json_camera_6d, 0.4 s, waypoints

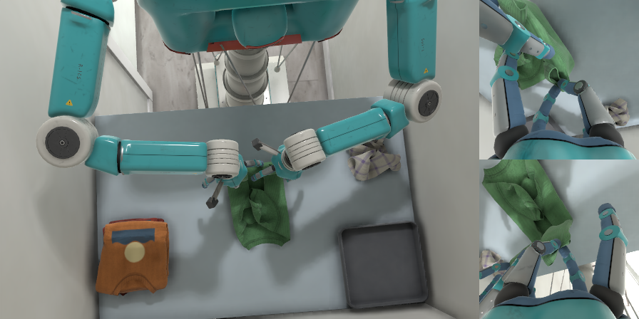R -17 38 986, 8 18 98, -35 -91 20, 0, tips 0 -5 123, 75 0 122, 0 8 124, -75 0 122. L 107 22 990, -11 19 98, -35 -92 14, 0, tips 0 6 123, 75 0 122, 0 -6 122, -76 0 122. Base. Camera 1932, 0 -13 -99
{"right": {"position": [-0.017, 0.038, 0.986], "rotation": [-0.932, 0.362, 0.013, -0.353, -0.914, 0.201], "gripper": 0.000, "thumb": [0.000, -0.005, 0.123], "index": [0.075, 0.000, 0.122], "middle": [0.000, 0.008, 0.124], "ring": [-0.075, 0.000, 0.122]}, "left": {"position": [0.107, 0.022, 0.990], "rotation": [-0.928, 0.330, -0.171, -0.355, -0.924, 0.141], "gripper": 0.000, "thumb": [0.000, 0.006, 0.123], "index": [0.075, 0.000, 0.122], "middle": [0.000, -0.006, 0.122], "ring": [-0.076, 0.000, 0.122]}, "base": [0.000, 0.000, 0.000]}

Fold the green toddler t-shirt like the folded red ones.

{"right": {"position": [-0.016, 0.044, 0.984], "rotation": [-0.932, 0.363, 0.010, -0.353, -0.912, 0.209], "gripper": 0.000, "thumb": [0.000, 0.028, 0.093], "index": [0.076, 0.000, 0.122], "middle": [0.000, -0.036, 0.073], "ring": [-0.075, 0.000, 0.122]}, "left": {"position": [0.108, 0.028, 0.989], "rotation": [-0.928, 0.330, -0.173, -0.355, -0.923, 0.147], "gripper": 0.000, "thumb": [0.000, -0.027, 0.093], "index": [0.075, 0.000, 0.122], "middle": [0.000, 0.034, 0.076], "ring": [-0.075, 0.000, 0.122]}, "base": [0.000, 0.000, 0.000]}
